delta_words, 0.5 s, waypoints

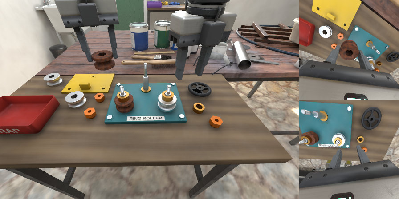R 99 158 270, 0 100 0, 96 0 30, 46. L -128 138 326, 0 100 1, 96 0 28, 56. Base. Head 0 43. Camera 1100, 0 68 73, 100 0 0

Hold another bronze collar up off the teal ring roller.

R left 143 up 3 near 2 ccw 6 open 3 L left 139 down 34 near 40 tipnear 1 ccw 17 close 10 B500500500
